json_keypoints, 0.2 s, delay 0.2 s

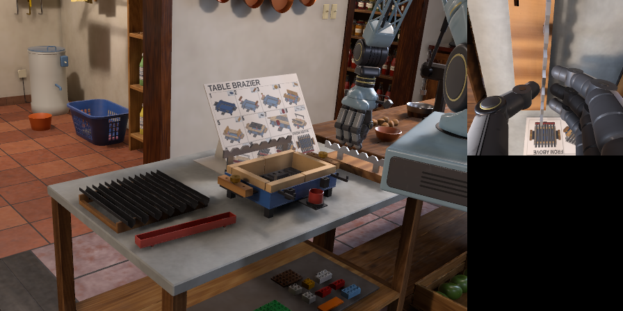R 463 -472 108, 2 6 -100, 26 96 6, 16, tips 0 -21 176, 30 18 178, 0 18 178, -30 19 178. Base. Camera -60 1109 599, 50 -80 -33, -84 -54 5
{"arm": {"points": [460.5, -478.9, 227.9, 458.6, -489.0, 107.0, 467.9, -454.7, 109.3], "thumb": [0.0, -20.8, 176.0], "index": [30.3, 18.2, 178.4], "middle": [0.0, 18.1, 178.0], "ring": [-30.3, 18.6, 178.4]}, "base": [0.0, 0.0, 0.000]}

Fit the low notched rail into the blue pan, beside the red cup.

{"arm": {"points": [459.6, -477.7, 216.5, 456.2, -487.8, 95.6, 465.9, -453.3, 97.8], "thumb": [0.0, -20.6, 175.8], "index": [30.3, 18.0, 178.4], "middle": [0.0, 18.2, 178.0], "ring": [-30.3, 18.7, 178.4]}}
